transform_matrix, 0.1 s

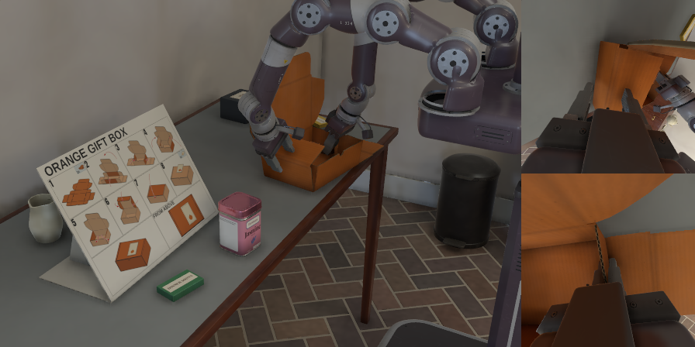R 469 -113 800, 43 -4 -90, -9 -100 0, 6. L 484 148 866, -4 -59 -81, -12 -80 59, 55. Base. Camera -267 1573 1579, 45 -78 -43, -87 -50 0
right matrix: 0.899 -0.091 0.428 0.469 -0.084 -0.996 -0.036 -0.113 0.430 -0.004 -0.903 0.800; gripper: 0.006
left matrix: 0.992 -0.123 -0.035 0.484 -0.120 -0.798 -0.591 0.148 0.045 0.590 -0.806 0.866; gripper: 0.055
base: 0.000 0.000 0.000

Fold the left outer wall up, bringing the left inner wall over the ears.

right matrix: 0.900 -0.087 0.427 0.468 -0.081 -0.996 -0.032 -0.113 0.428 -0.006 -0.904 0.791; gripper: 0.000
left matrix: 0.992 -0.124 -0.030 0.481 -0.119 -0.804 -0.583 0.123 0.048 0.582 -0.812 0.868
